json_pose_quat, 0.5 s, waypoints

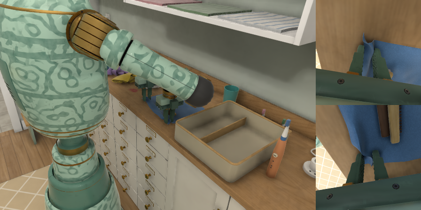R 383 -152 13, 0 0 -100, 99 -13 0, 18. L 413 69 13, 0 0 -100, 99 -13 0, 17. Base. Camera -200 -851 600, 52 70 -49, 81 -58 3
{"right": {"position": [0.383, -0.152, 0.013], "rotation": [0.001, 0.752, 0.659, 0.000], "gripper": 0.018}, "left": {"position": [0.413, 0.069, 0.013], "rotation": [0.001, 0.752, 0.659, -0.001], "gripper": 0.017}, "base": [0.000, 0.000, 0.000]}

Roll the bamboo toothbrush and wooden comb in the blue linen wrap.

{"right": {"position": [0.390, -0.153, 0.010], "rotation": [0.006, 0.756, 0.655, 0.001], "gripper": 0.008}, "left": {"position": [0.420, 0.069, 0.010], "rotation": [-0.001, 0.751, 0.660, -0.001], "gripper": 0.008}}
